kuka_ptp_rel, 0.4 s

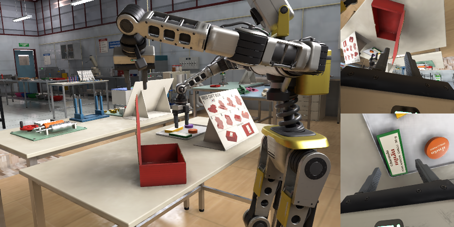R joints 93 83 -123 85 -86 61 -133, 355 -533 77, 0 0 -100, -73 -69 0, 84. L joints 96 34 -77 49 -63 95 -70, 580 202 371, 0 -58 -82, 100 -1 0, 37. Torso joints 480. Base. Camera 551 1050 432, -8 -98 -18, -100 9 -3

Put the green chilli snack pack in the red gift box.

R: PTP_REL {A1 -1.60, A2 -2.20, A3 -0.41, A4 -2.64, A5 1.78, A6 -1.74, A7 -0.95}
R: GRIP(74.6)
L: PTP_REL {A1 0.06, A2 -0.25, A3 -0.02, A4 -0.41, A5 -0.02, A6 0.11, A7 -0.10}
